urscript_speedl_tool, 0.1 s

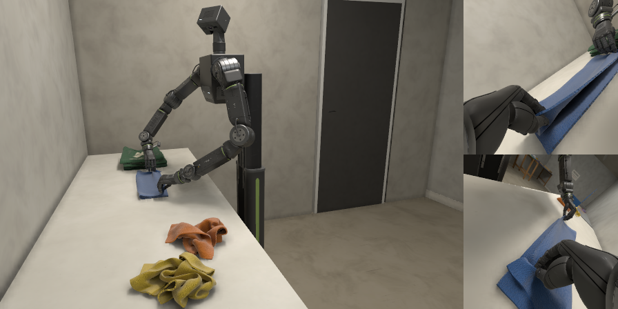R -479 540 1845, 0 100 0, 42 0 -91, 0, tips 12 43 100, 18 54 107, 4 44 103, -11 43 103, -23 44 92. L -347 538 1491, -42 86 29, 89 46 -5, 0, tips 14 -38 104, 19 -46 107, 3 -41 105, -11 -38 102, -24 -40 92. Base. Camera 1372, 0 24 97, 100 2 0

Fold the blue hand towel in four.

speedl(in_tool([0.004, -0.002, 0.002, 0.00, 0.00, 0.00]), a=5) # right
rq_move(255) # right
set_thumb([-0.004, -0.016, 0.011]) # right
set_index([0.000, 0.000, 0.000]) # right
set_middle([0.000, 0.000, 0.000]) # right
set_ring([0.000, 0.000, 0.000]) # right
set_little([0.000, 0.000, 0.000]) # right
speedl(in_tool([0.002, 0.009, -0.007, 0.00, 0.00, 0.00]), a=5) # left
rq_move(255) # left
set_thumb([-0.013, 0.013, 0.023]) # left
set_index([0.002, -0.015, 0.013]) # left
set_middle([-0.002, -0.012, 0.008]) # left
set_ring([0.000, 0.000, 0.000]) # left
set_little([0.000, 0.000, 0.000]) # left
set_base([0.000, 0.000, 0.00])
